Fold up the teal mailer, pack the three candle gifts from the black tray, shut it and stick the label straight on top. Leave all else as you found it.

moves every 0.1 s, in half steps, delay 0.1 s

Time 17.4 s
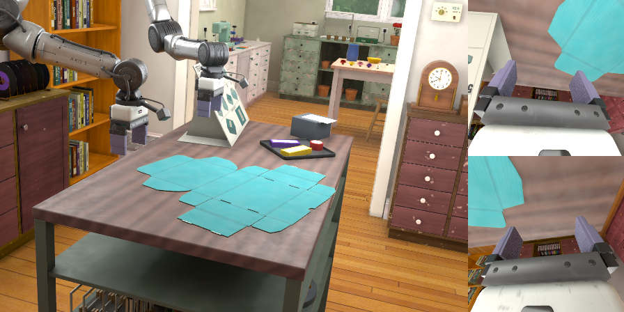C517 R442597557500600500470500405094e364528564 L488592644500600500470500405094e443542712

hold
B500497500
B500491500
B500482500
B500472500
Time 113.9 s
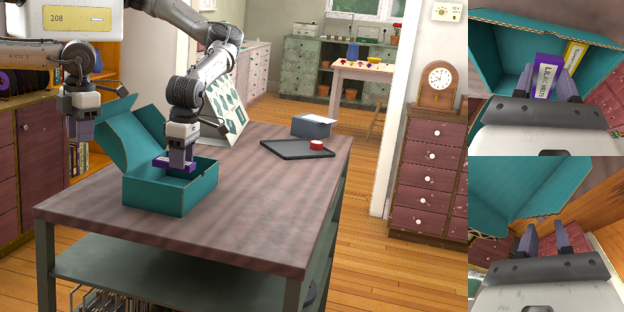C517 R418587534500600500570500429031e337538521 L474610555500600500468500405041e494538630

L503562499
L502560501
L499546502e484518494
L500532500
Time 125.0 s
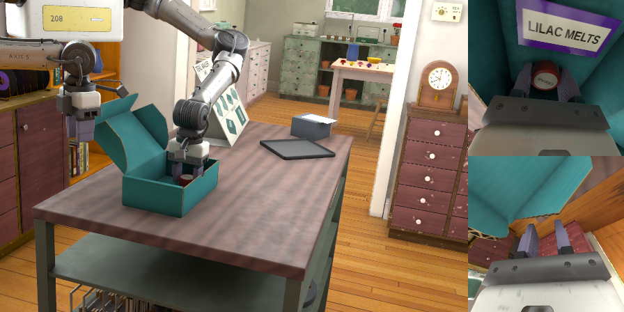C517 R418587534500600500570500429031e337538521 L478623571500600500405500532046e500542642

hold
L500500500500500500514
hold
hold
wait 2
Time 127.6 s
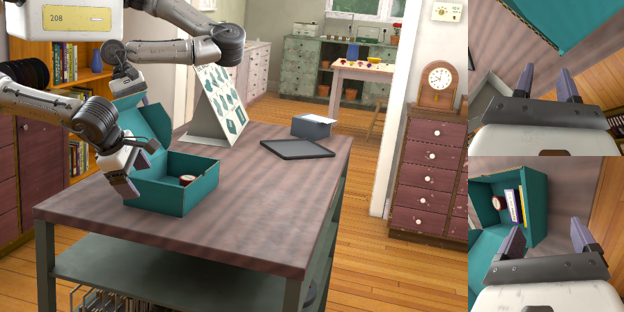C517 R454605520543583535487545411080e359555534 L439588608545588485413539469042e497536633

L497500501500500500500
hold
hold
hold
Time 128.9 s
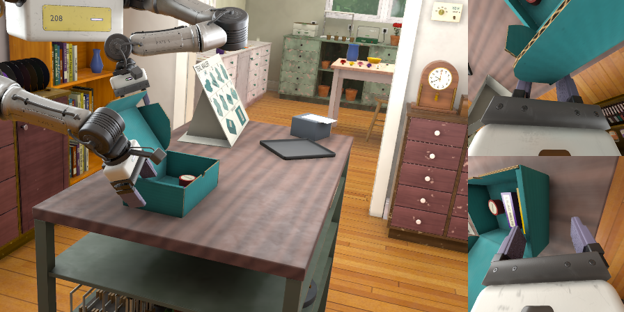C517 R457612523544583535487545411081e362558537 L443584596535593488410530470042e501523634

R498508499 L547484484509500526500
L551488481510500528500e539496567
L553492483510500528500e533506566
L553498483510500528500e527502557
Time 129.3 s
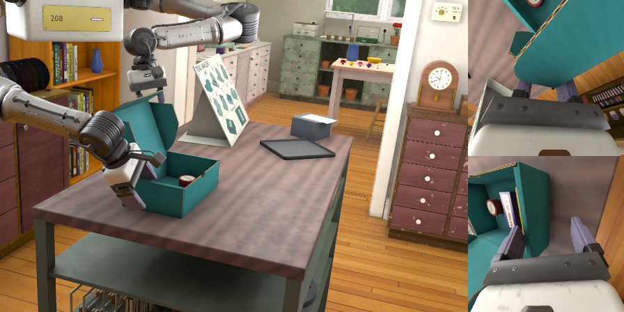C517 R457613523543583535487545411080e362558537 L453581592517598495405515472042e509522647

R498502499 L551504481508500527500e520498545
L551508481507500519500
L547506484503500509500
L544508484
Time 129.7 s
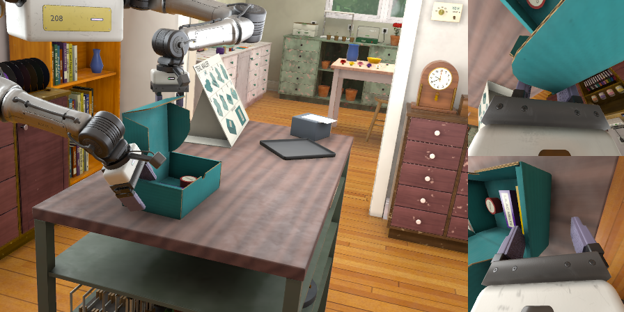C517 R457613523543583535487544411080e362558537 L464581589501600500404500472042e512521654

L542510485
L539514485
L539516488500498500520
L544516491
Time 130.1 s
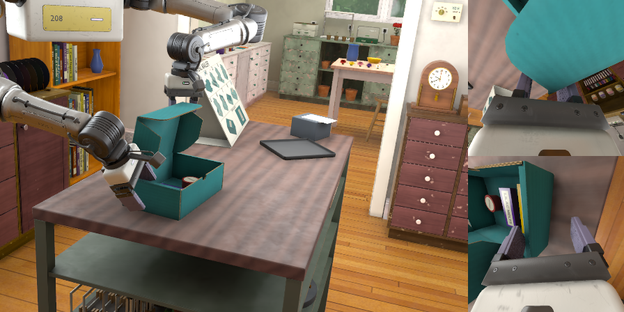C517 R457613523543583535487544411080e362558537 L473583586500600500404500472042e513522656

L548514494499502497540
L551510496496510488540
L551506496495516479540
L536504497497512483536
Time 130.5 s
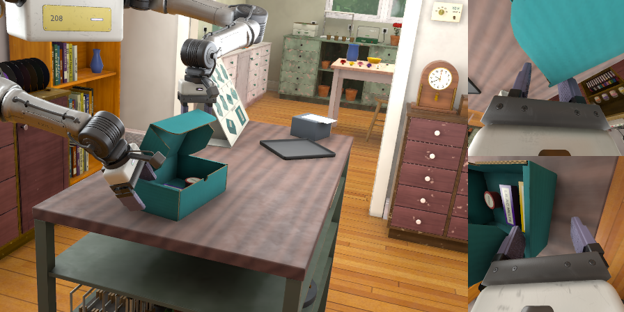C517 R457613523544583535487544411080e362558537 L483586584504600498403504477058e513522659

hold
hold
hold
hold
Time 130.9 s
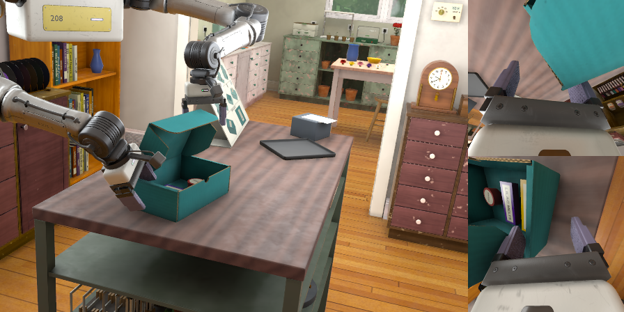C517 R457613523543583535487544411080e362558537 L486586584509600497402509480090e514521659

hold
R494492498500520500500 L496496495501504503480
R489486495500538500500 L492490490503508507500
R487482491500530500500 L489488488503510509500
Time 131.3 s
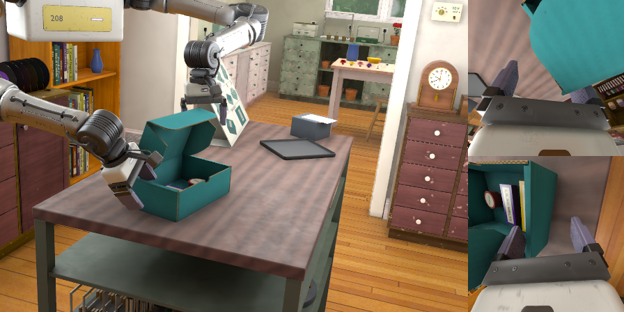C517 R455612523548583529475544414080e357559536 L485585583507600498402507483090e513521658

R492482490 L492488487503508509500
R498488492 L495490489503508507500
R497496493 L494490491503508507500
R497500498500500500500 L496494495
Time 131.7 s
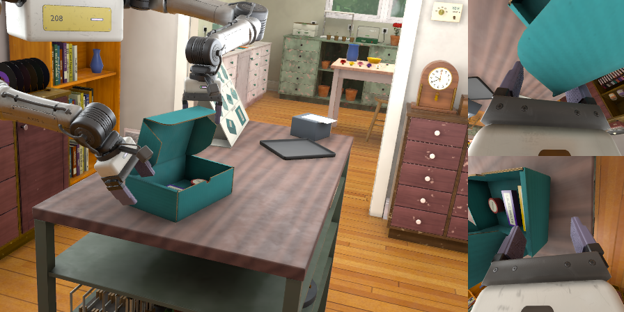C517 R454610521549583526470544415080e355559535 L484583581501600500401501490070e513520656

R499500497 L498496496501502503500
hold
R500500500
hold
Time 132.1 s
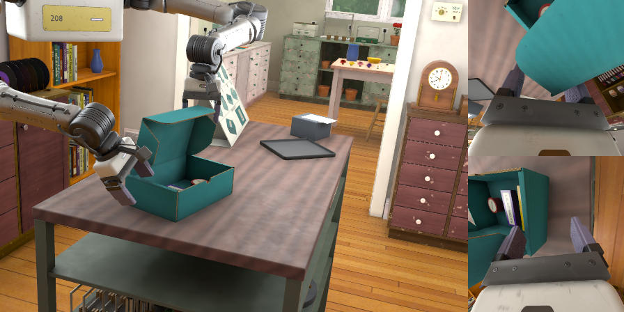C517 R454609520549583526470544415080e355559535 L484582581500600500400500491070e513520655

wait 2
R499504502500506500500
R499508504500510500500
R499512504500508500500
R502512501
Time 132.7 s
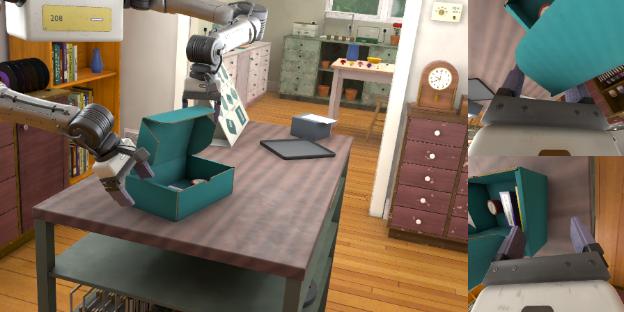C517 R454611521551583524466544417081e354560535 L484582581500600500400500491070e513520655

R500518500
R502522501
hold
hold
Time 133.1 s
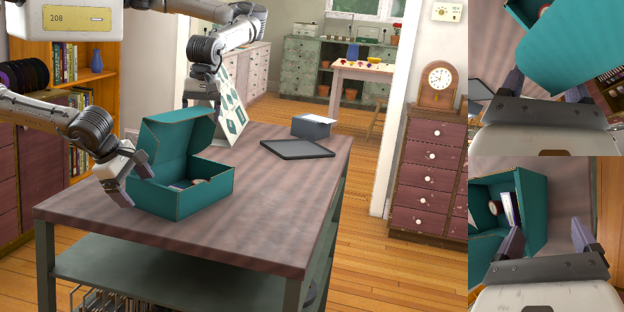C517 R454611521551582526467546418082e354560535 L484582580500600500400500491070e513520655

L493498503500506500472
R499520502 L488496504500510500500e499494494
L492498502e498492492
L501500498
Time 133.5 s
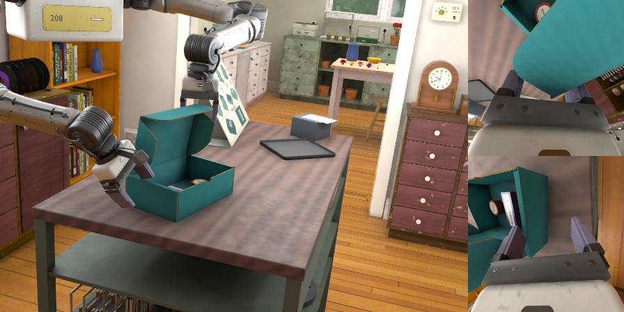C517 R454611521551582526467547418082e354560536 L482582581500600500400500495070e513519655

L509504497
L514506493
L522510488
L530514484501500498513
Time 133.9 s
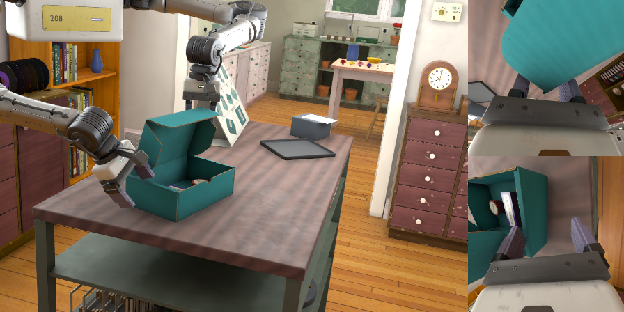C517 R454611521551582526467547418082e354560536 L485583579500600500400500495042e512520654

L539514485
L546514485499502497540
R499520502 L551510486494510491540
Re501498498 L547506484490518483538
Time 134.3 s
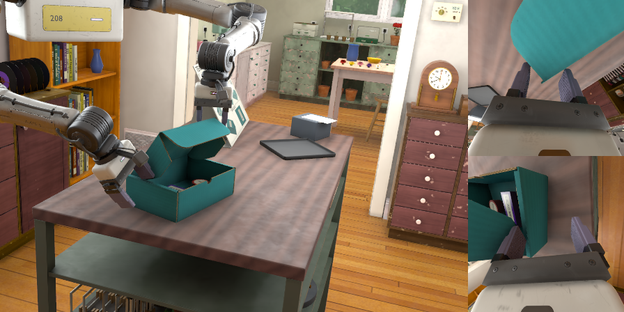C517 R454611521551582526467547418081e354560536 L495586575504600497400504500065e512521653

L531502490491514484500
hold
hold
hold
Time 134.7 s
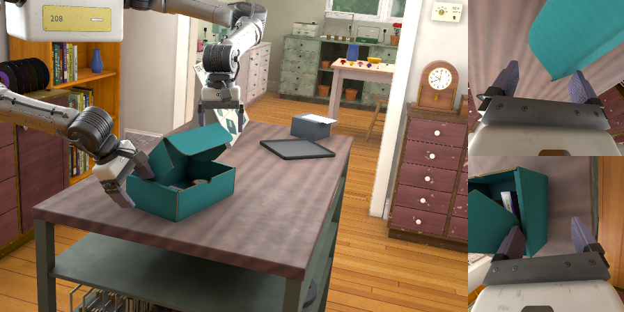C517 R454611521551582526467547418082e354559535 L498586574509599494401509504090e512520654

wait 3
L499502504
hold
L501502503
hold
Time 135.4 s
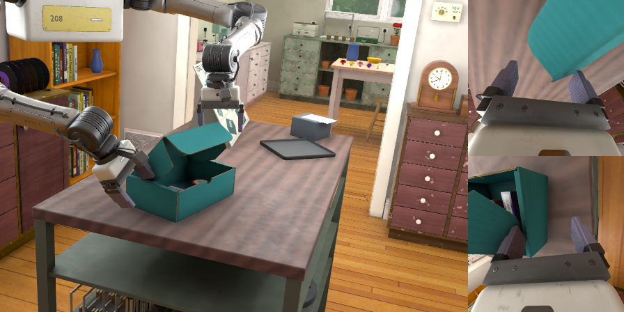C517 R454611521551582526467547418082e354559535 L498586574509599494401509504090e512520654

hold
L508504481500528493500
L512506457501556488500e487490465
L505508443505568496500
L494514445511562505490
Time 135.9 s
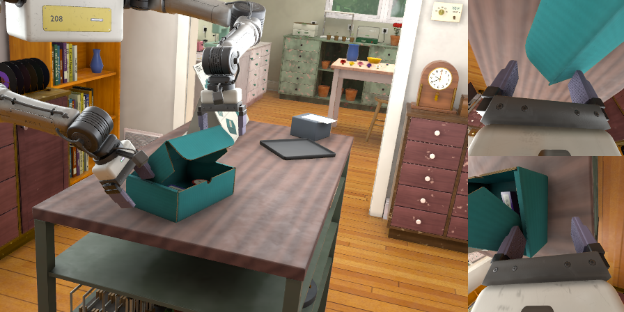C517 R454611521551582526467547418082e354559535 L499587567511599493408512536090e510520647

L480534465514542512500
L472548488513520513479
L475536505508506513500
L481514511508502513478
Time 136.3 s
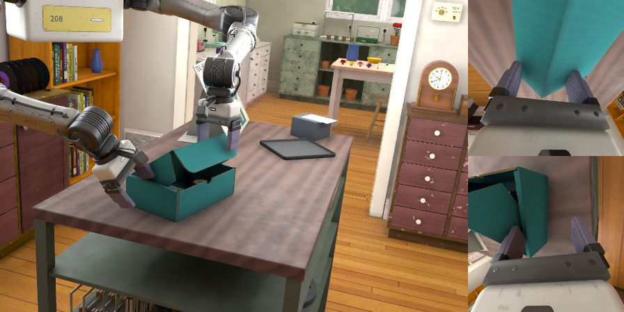C517 R454611521551582526467547418082e354560535 L495594562500600500416500555071e505525640

L485500512508500513500
L488498511507500512500
L492500509504500508500
hold
